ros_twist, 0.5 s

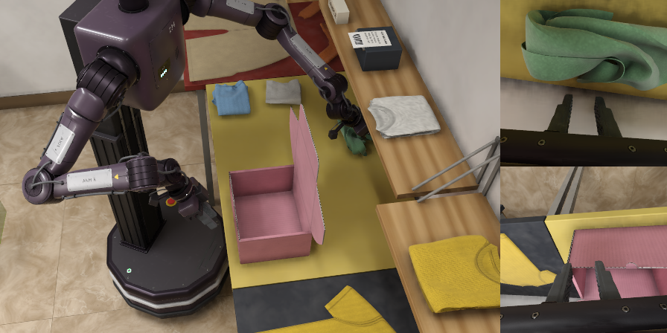R 378 -287 170, 51 12 -85, -43 89 -13, 31. L 708 334 50, 56 45 -70, -62 78 0, 30. Base. Camera 811 -1070 1397, -25 61 -75, 93 37 -1

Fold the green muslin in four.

right_twist: {linear: {x: 0.000, y: 0.000, z: 0.000}, angular: {x: 0.00, y: 0.00, z: 0.00}}
right_gripper: {position: 0.031}
left_twist: {linear: {x: 0.023, y: 0.013, z: -0.045}, angular: {x: -0.01, y: -0.02, z: 0.04}}
left_gripper: {position: 0.030}
cmd_vel: {linear: {x: 0.000, y: 0.000}, angular: {z: 0.000}}
